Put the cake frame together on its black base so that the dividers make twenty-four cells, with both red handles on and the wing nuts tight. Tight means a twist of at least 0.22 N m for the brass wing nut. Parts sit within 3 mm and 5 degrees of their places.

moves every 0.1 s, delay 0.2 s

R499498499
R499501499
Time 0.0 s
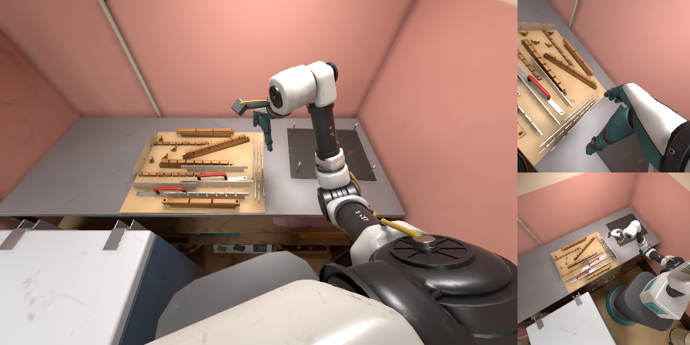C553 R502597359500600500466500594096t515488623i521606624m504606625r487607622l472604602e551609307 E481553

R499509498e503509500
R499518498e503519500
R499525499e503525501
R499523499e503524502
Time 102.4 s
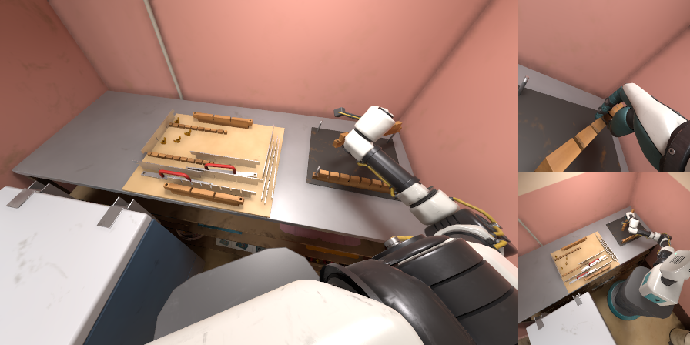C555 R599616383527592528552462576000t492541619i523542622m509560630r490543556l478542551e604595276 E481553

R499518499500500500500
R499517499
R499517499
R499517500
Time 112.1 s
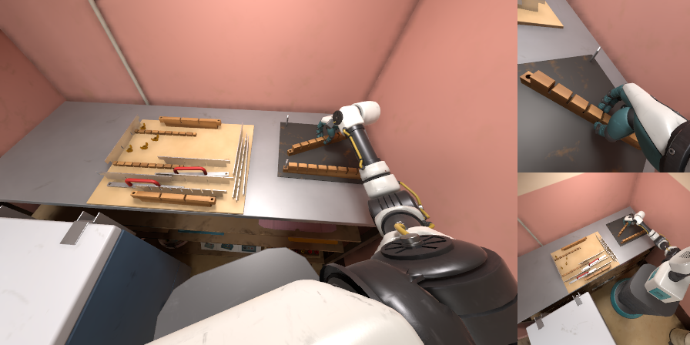C555 R569640395499600500464500593026t515526624i524567625m506568625r490540566l479539560e582605294 E481553

Rt500503500i500495500m500495500
Rt500503500i500495500m500495500
Rt500499500i500499499m500499499
Rt500507498i499497498m500497498l500500499
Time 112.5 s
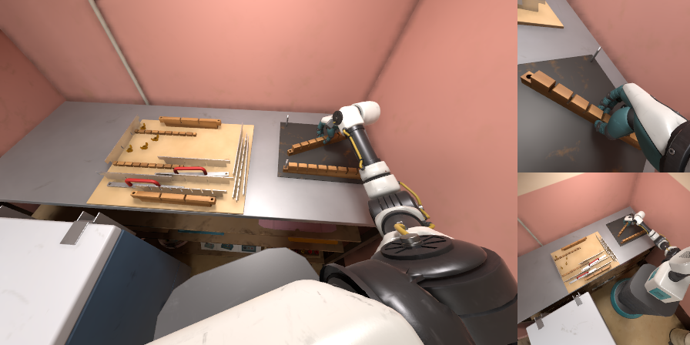C555 R568640395499600500464500593016t515530624i524561626m506561626r490540566l479539560e582605294 E481553

Rt501515496i499494498m499494497r500500497l500500497
Rt502520493i499491497m499491496l501500497
Rt502518494r500500497
Rt502518494i498490497m500490496r500500497l501501498
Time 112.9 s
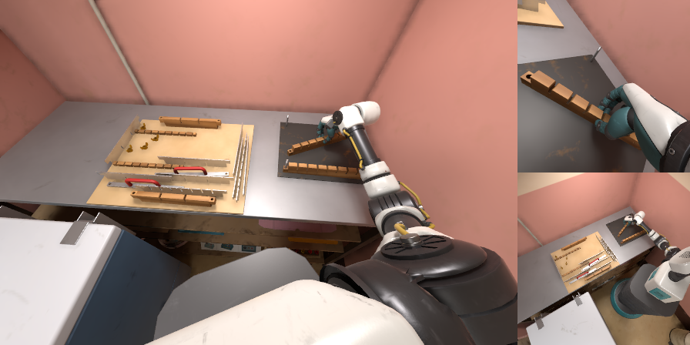C555 R569640395499600500464500593013t515532624i524560625m506560625r490540563l479539557e582605294 E481553

Rl500500498
Rr500500497l500500498
Rr500500497l500500498
R500494499
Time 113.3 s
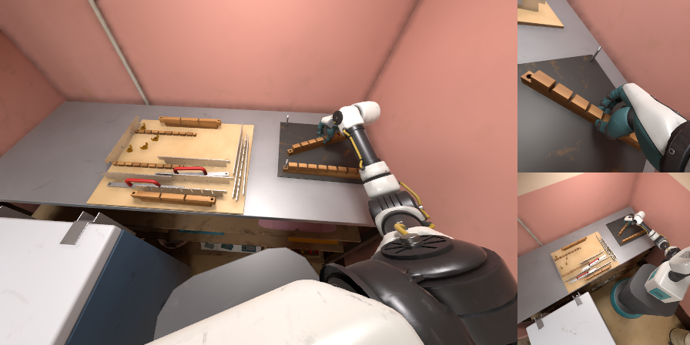C555 R568640395499600500464500593013t515532624i523560625m507560625r490540561l479539555e582605294 E481553

R500488499r500501498l500501498
R499481499
R499476499
R499470499r500501499l500501499
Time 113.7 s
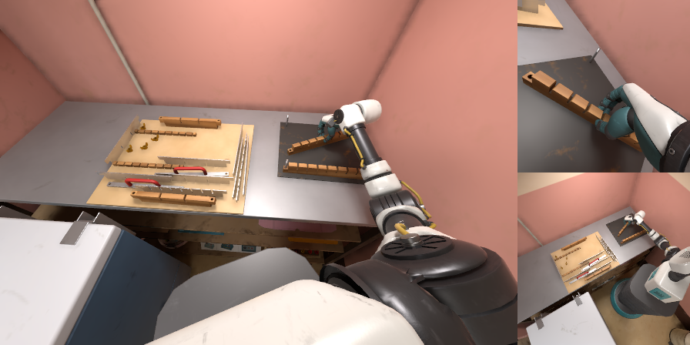C555 R569638395499600500464500593013t515532624i523560625m507560625r490541558l479540552e582605294 E481553

R499463499
R499459499
R499459499r499501499
R500467499
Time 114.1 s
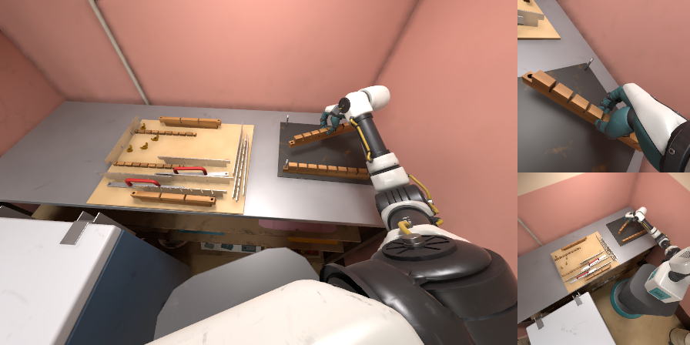C555 R569626395500600500464500593013t515532624i523560625m507560625r490541557l478541551e585601296 E481553

R499482498
hold
hold
R500498499
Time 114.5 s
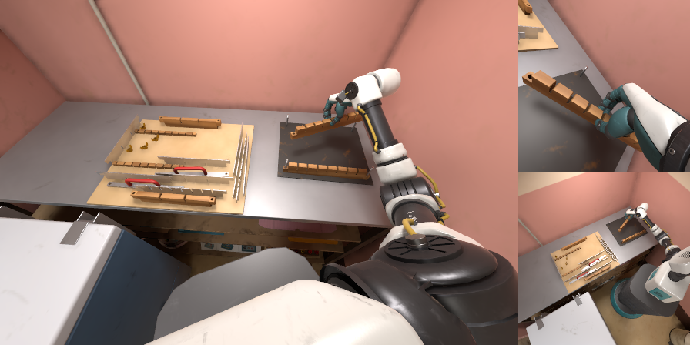C555 R568616395499600500464500593013t515532624i523560625m507560625r490542556l478541551e586597299 E481553

R500498502500501500500
R501497514500507500500
R502498527500513500500
R502499535500517500500
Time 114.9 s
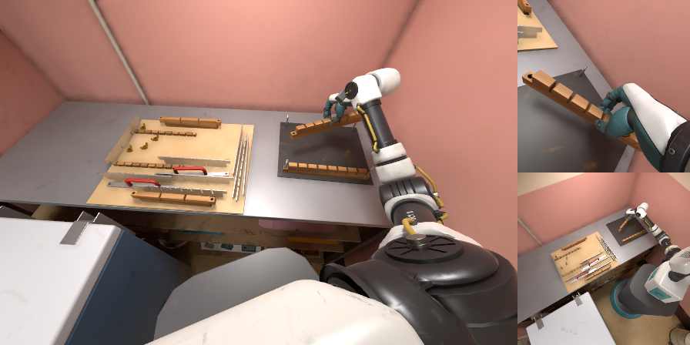C555 R569616396499600500465500594013t515532624i523560625m507560625r490542556l478541551e586597299 E481553

R502499537500518500500
R503498537501518500500
R503498536501517500500
R503503530501515500500
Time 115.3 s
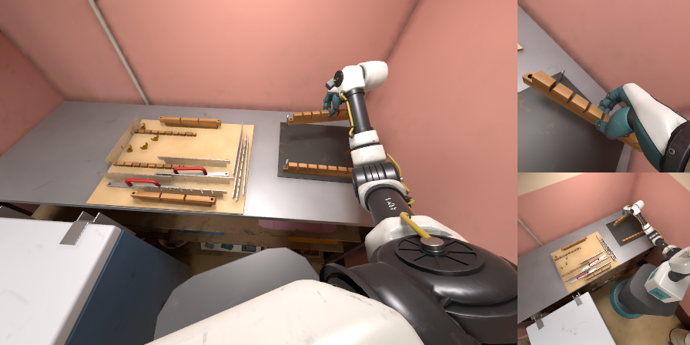C555 R570616410498600499488500599013t515532624i523560625m507560625r490542556l478541551e571596310 E481553

R501507522501512500500
R500506512
R499500504501503499500
hold
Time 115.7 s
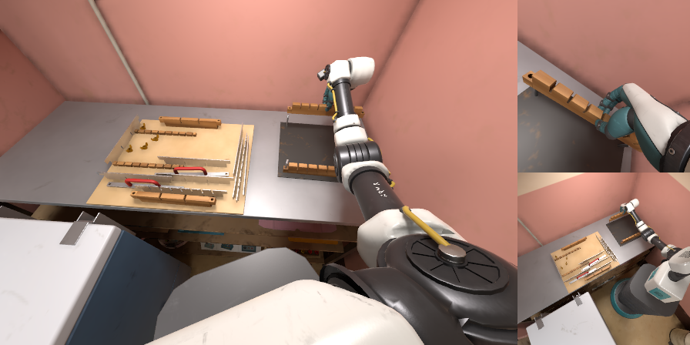C555 R572619422497600500507500600013t515532624i523560625m507560625r490542556l478541551e558588320 E481553

hold
hold
hold
hold
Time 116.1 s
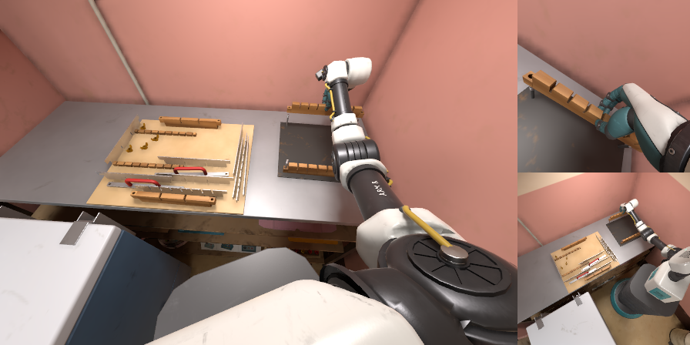C555 R571619422498600501508500600013t515532624i523560625m507560625r490542556l478541551e557587321 E481553

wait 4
R500497497
hold
hold
hold
R500502498
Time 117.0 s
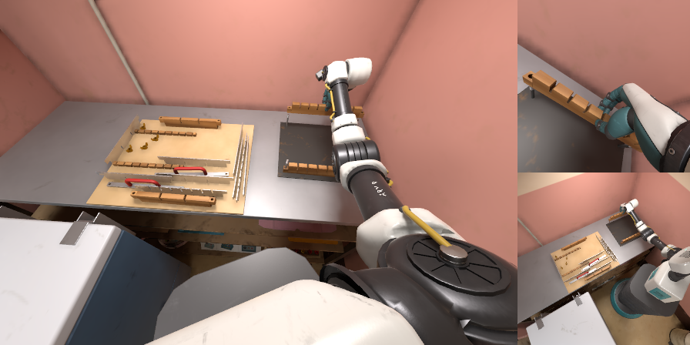C555 R572619422498600501508499600013t515532624i523560625m507560625r490542556l478541551e557587320 E481553

R500507498500499501500
R500506497
hold
R499498498
hold
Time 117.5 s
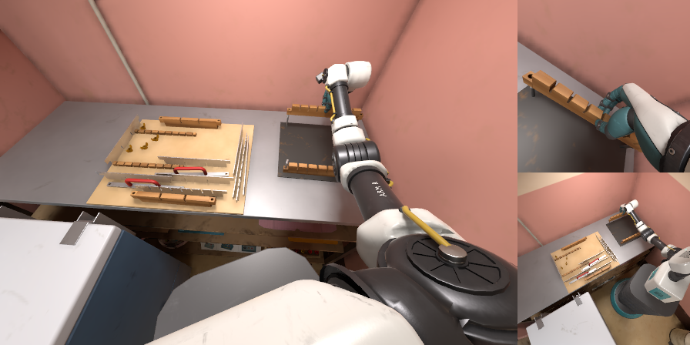C555 R572622422497600500507500600013t515532624i523560625m507560625r490542556l478541551e557588320 E481553

hold
hold
R499497498
hold
hold
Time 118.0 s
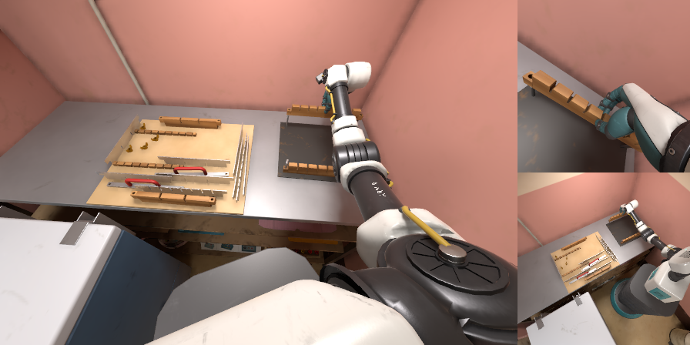C555 R572622422497600501507500600013t515532624i523560625m507560625r490542556l478541551e557588320 E481553

R499498499
R498499501501501500500
R497499500
R497499497
R499498495
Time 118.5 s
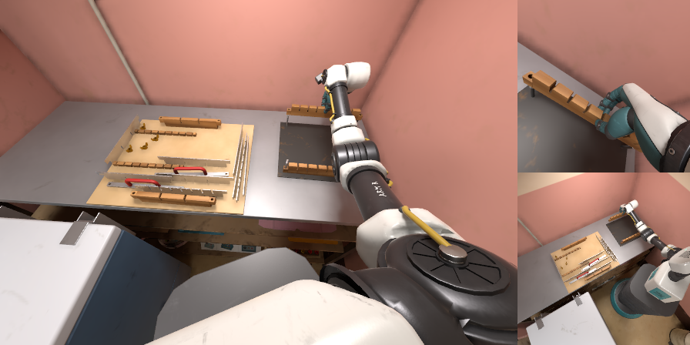C555 R571622423497600501508499600013t515532624i523560625m507560625r490542556l478541551e557588320 E481553

R501498496
R503498498
R502498499
R500498500
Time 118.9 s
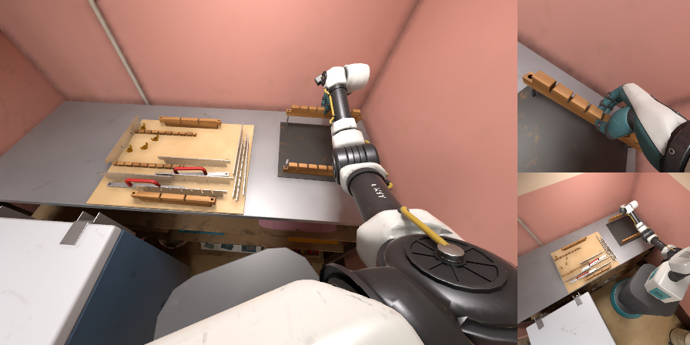C555 R571623422497600501508499600013t515532624i523560625m507560625r490542556l478541551e557589319 E481553

R499498501
R499500499
R498501497
hold
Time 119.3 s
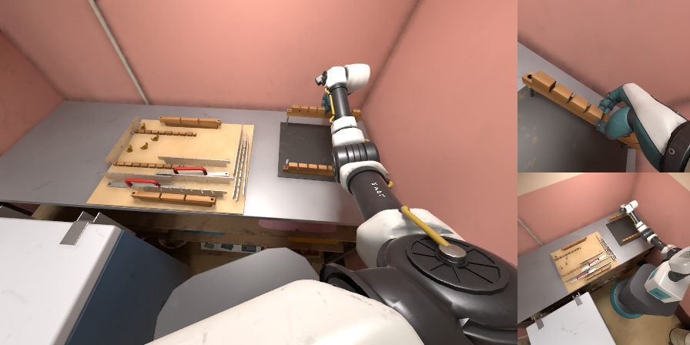C555 R572623423497600501508499600013t515532624i523560625m507560625r490542556l478541551e557588320 E481553

hold
hold
hold
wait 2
R499499499
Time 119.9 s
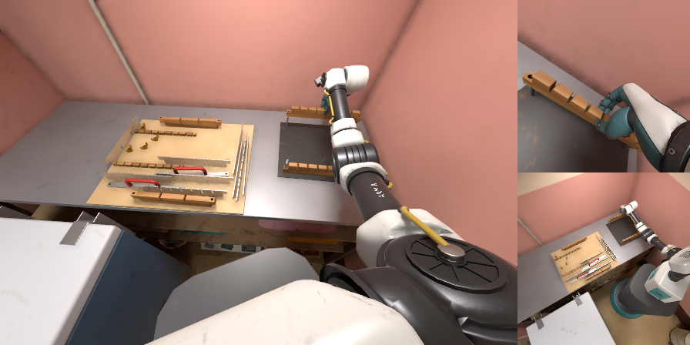C555 R572624422497600501508499600013t515532624i523560625m507560625r490542556l478541551e557589319 E481553

R499501500
R498502499
R497502497501499499500
R499502496m499492497r500501499
R500500496500500500500
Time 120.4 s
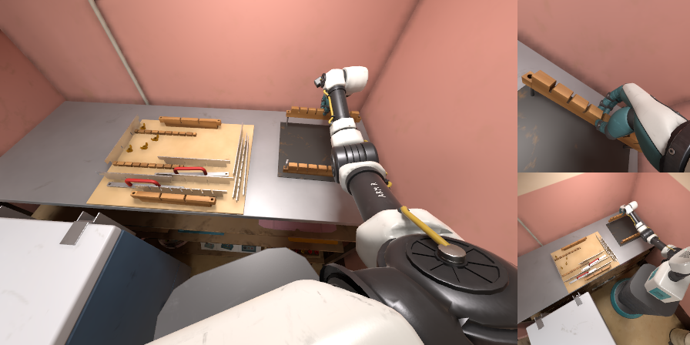C555 R571625423497600501508499600013t515532624i523560625m507560625r490542556l478541551e557589320 E481553

R502499497
R502498499
R501498500
R499498501
